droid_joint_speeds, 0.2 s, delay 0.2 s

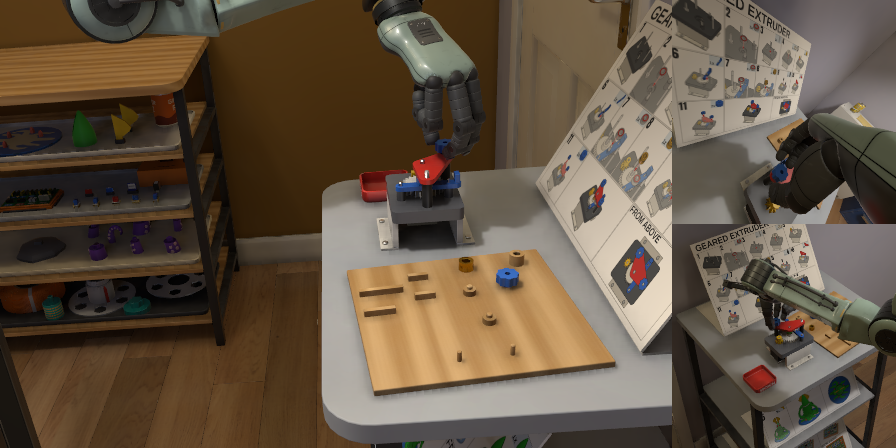R joints -7 9 89 -37 -92 81, 571 -61 125, 1 0 -100, 22 -98 0, 34, tips 19 29 148, 31 83 150, 8 82 150, -13 49 79. Torso joints 825. Camera 193 -927 483, 22 86 -45, 96 -28 -7

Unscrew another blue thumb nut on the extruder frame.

[0.03, 0.23, -0.31, 0.11, -0.34, 0.59, 0.81, 0.001, 0.010, 0.000, 0.000, -0.012, 0.000, 0.000, -0.015, 0.000, 0.000, 0.000, 0.000, 0.000]
